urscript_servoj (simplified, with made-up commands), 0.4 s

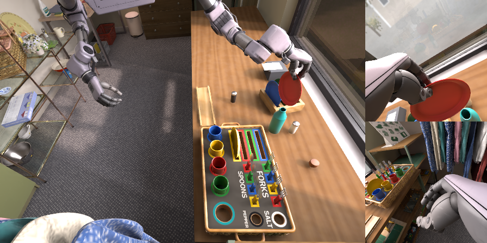R joints -59 3 139 39 -40 15, 177 -156 273, 9 72 -69, 96 -25 -14, 26, tips 15 26 125, 22 67 125, 5 67 125, -13 68 122, -33 68 109. L joints 1 34 95 -12 -85 81, 437 586 324, 7 15 -99, -21 -96 -17, 0, tips 15 -41 124, 21 -55 125, 5 -54 125, -12 -43 56, -28 -40 51. Torso joints 712. Base. Camera 913 -26 851, -63 14 -77, 32 94 -9
right: servoj([-1.0313, 0.0483, 2.4296, 0.6884, -0.7017, 0.2639])
right: rq_move(186)
right: set_thumb([0.015, 0.026, 0.125])
right: set_index([0.022, 0.067, 0.125])
right: set_middle([0.005, 0.067, 0.125])
right: set_ring([-0.013, 0.068, 0.122])
right: set_little([-0.033, 0.068, 0.109])
left: servoj([0.0256, 0.5848, 1.6592, -0.2061, -1.4899, 1.4096])
left: rq_move(255)
left: set_thumb([0.015, -0.041, 0.124])
left: set_index([0.021, -0.055, 0.125])
left: set_middle([0.005, -0.054, 0.125])
left: set_ring([-0.012, -0.043, 0.056])
left: set_little([-0.028, -0.040, 0.051])
set_torso([0.712])
set_base([0.000, 0.000, 0.0000])

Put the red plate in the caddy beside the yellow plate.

right: servoj([-1.0314, 0.0501, 2.4295, 0.6902, -0.7013, 0.2644])
right: set_thumb([0.015, 0.026, 0.124])
right: set_index([0.022, 0.067, 0.126])
right: set_little([-0.032, 0.068, 0.109])
left: servoj([0.0831, 0.3095, 1.6955, -0.4252, -1.4985, 1.3405])
left: set_thumb([0.018, -0.060, 0.115])
left: set_index([0.020, -0.043, 0.120])
left: set_middle([0.005, -0.044, 0.120])
left: set_little([-0.027, -0.040, 0.051])
set_base([0.000, 0.000, -0.0003])
